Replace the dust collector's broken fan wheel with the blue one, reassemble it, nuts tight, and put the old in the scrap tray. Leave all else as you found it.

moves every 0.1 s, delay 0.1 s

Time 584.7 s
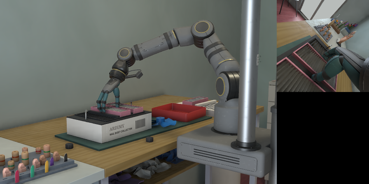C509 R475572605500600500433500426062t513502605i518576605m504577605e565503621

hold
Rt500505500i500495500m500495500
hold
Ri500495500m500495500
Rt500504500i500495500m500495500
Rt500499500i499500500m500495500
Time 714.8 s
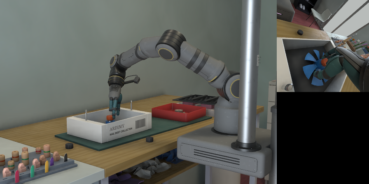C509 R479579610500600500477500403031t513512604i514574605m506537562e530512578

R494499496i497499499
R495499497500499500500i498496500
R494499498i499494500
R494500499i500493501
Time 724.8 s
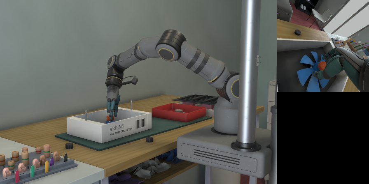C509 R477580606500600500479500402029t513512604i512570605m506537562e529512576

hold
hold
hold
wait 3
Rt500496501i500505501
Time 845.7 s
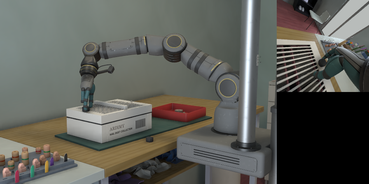C509 R456566586500600500482500402030t512512604i512571605m505536562e535515606

R494499503i500493500
Ri500492500
hold
Ri501492499
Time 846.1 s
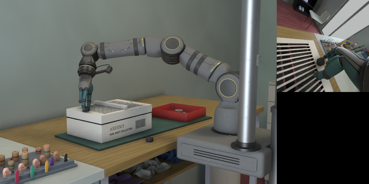C509 R454566586500600500482500402029t512512604i512569605m505536562e534517605

Ri501491499
hold
Ri501491499
hold
R499500504i501491499
R498500505i501490499
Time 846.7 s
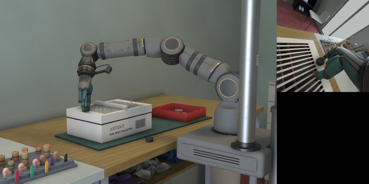C509 R454566586500600500482500402028t512512604i513568605m505536562e533518605

R497500506
R497499507
R498499507i500489499
R499499508i501489499
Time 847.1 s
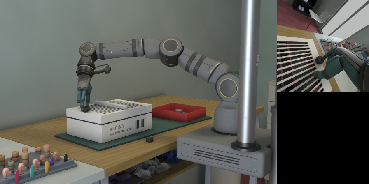C509 R453566587500600500481500402028t512512604i513568605m505536562e532519604

R499499508
R500499508
R501500508i502489499
R502500508
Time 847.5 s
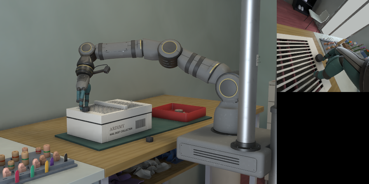C509 R452566589500600500481500402027t512512604i512566605m505536562e531520604

R503500508i502491500
R503499508i502496500
R504499507i501498500
R505499507i501501500
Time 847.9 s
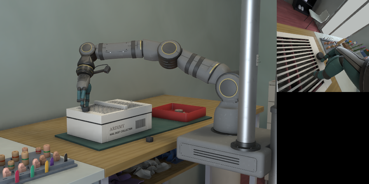C509 R452567591500600500481500402023t512512604i513559605m505536562e531521605

R506499506i500504501
R506500505i500505501
R507500504i500506501
R508500502i500506500
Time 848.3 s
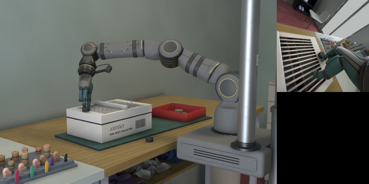C509 R454566593500600500481500402024t512512604i513561605m505536562e532520606

R508500501i500507500
R509500499i500507500
R508500497i501508500
R508500496i501509500
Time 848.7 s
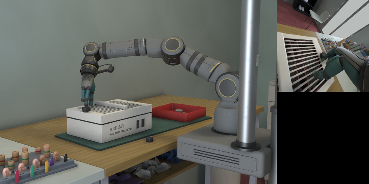C509 R456566594500600500481500402025t512512604i513562605m505536562e535518607

R507500494
R506500492i500510500
R505500492i500511500
R503500491i499512500
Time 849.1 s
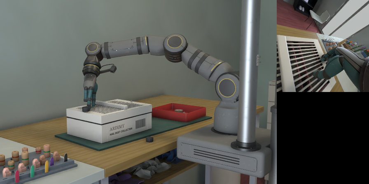C509 R458566593500600500481500402025t512512604i514563605m505536562e537515608

R501500491i499513500
R500500491
R499500491i498514499
R497500491i497514499
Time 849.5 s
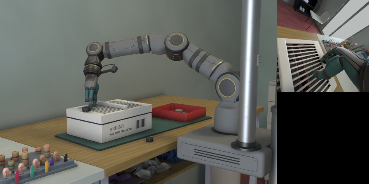C509 R459566591500600500482500402026t512512604i515564605m505536562e538514608

R496500492i497513499
R495500493
R496500495i496503500
R496499496i497498500
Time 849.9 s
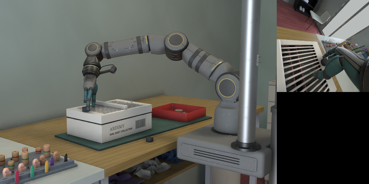C509 R458567588500600500482500402033t512512604i513578605m505536562e537514607

R497499496i500492501
R496499497i501490500
R496500497i502489500
R495500499i501490500
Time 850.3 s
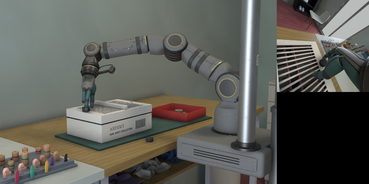C509 R457567587500600500482500402030t512511604i512573605m505536562e536514607

R495500500i501491500
R494499502i500492500
R494500503i500492500
R494499504
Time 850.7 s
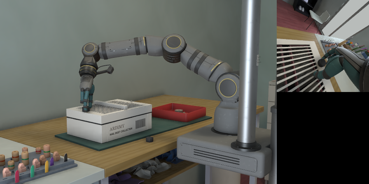C509 R456567586500600500482500402028t512512604i513569605m505536562e535516606

R496500504i499491499
hold
hold
Ri501491499
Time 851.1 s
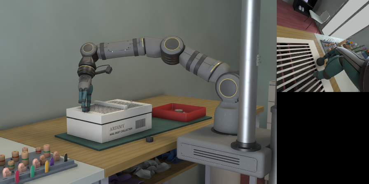C509 R454567586500600500482500402028t512512604i512568605m505536562e534517605

Ri501490499
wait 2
R499499504i501490499
R498499505i501489499
R497499506
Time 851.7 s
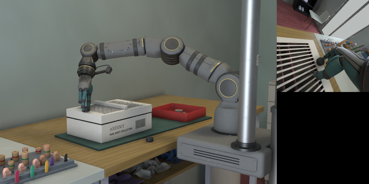C509 R454567586500600500482500402028t512512604i512568605m505536562e533518605

R497499507i502489499
R497500508
R498500508i502488499
R499500509
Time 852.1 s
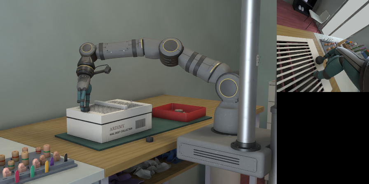C509 R453567587500600500481500402028t512512604i512568605m505536562e532519604

R500499509
R501499509
R502500509
R503500508
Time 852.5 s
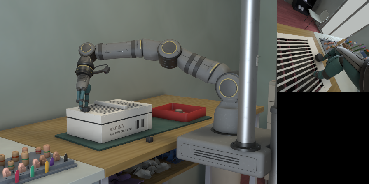C509 R452567589500600500481500402026t512512604i512565605m505536562e531521604

R503499508i501498500
R504499507i501501500
R505499507i501504501
R506500506i500505501
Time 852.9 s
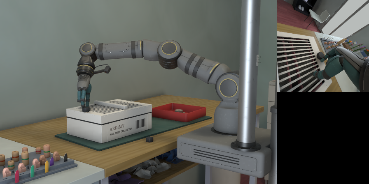C509 R452567591500600500481500402023t512512604i513559605m505536562e531521605

R507500505i500505501
R508500503i500505500
R509500502i500505500
R509500500i500506500
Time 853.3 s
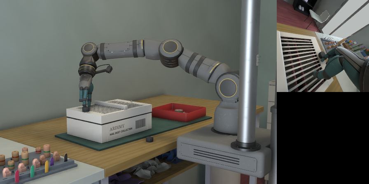C509 R454567593500600500481500402025t512512604i513562605m505536562e533520606

R509500498i501507500
R508500496i501507500
R507500495i501508500
R506500493i500509500
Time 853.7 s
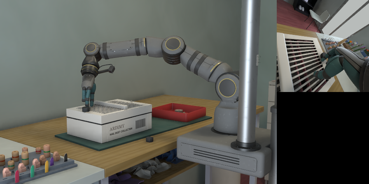C509 R456567594500600500481500402025t512512604i513563605m505536562e535517608

R506500492i500510500
R504500491i500511501
R503500491i499512501
R501500491i499513500
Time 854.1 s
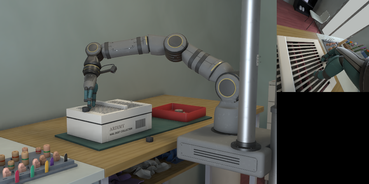C509 R458567592500600500481500402025t512512604i514562605m505536562e537515608

R500500490i498514500
R498500490
R497500490i497514499
R501500490
